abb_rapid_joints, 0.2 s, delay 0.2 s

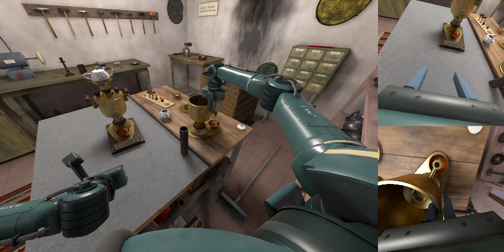R joints 93 42 -94 46 93 -89 -120, 594 -425 186, 1 0 -100, -84 -55 -1, 13. L joints 78 31 -97 136 23 -105 -76, 422 91 181, 79 6 -61, 8 -100 1, 63. Torso joints 399. Base. Head -27 38. Camera 106 -39 550, 70 -36 -62, -45 -89 0
T_ROB_R: MoveAbsJ [92.6,42.5,-93.9,46.0,93.0,-89.4,-119.6], vmax, fine, tool0;
T_ROB_R: g_MoveTo 13.1;
T_ROB_L: MoveAbsJ [77.6,31.2,-96.8,135.5,23.0,-104.5,-75.9], vmax, fine, tool0;
T_ROB_L: g_MoveTo 63.2;
Set_torso [399.1];
Set_base [0.0,0.0,0.0];
Set_head [-26.8,38.1];

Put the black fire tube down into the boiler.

T_ROB_R: MoveAbsJ [96.4,42.0,-93.7,45.0,93.1,-93.3,-120.1], vmax, fine, tool0;
T_ROB_L: MoveAbsJ [77.5,31.2,-96.9,135.5,22.9,-104.5,-75.8], vmax, fine, tool0;
Set_torso [400.0];
Set_base [-0.1,0.1,0.0];
Set_head [-26.7,38.1];
